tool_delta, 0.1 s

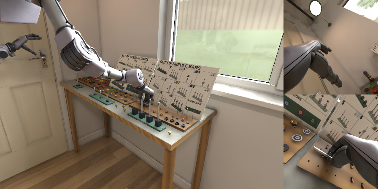R 18 404 918, -6 100 6, 71 0 71, 4, tips 15 38 124, 21 57 125, 5 57 125, -12 42 56, -28 39 52. L -735 95 1189, 52 37 77, -33 92 -22, 96, tips 15 12 123, 26 -105 124, 5 -106 125, -16 -106 122, -40 -102 103. Base. Camera 434, 0 35 94, 100 -1 0

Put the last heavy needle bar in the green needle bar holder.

R500500497500500500496t502513495i500494498m500494497r500500500l500499501 L500500500500500500500t500500500i500500500m500500500 B500500500
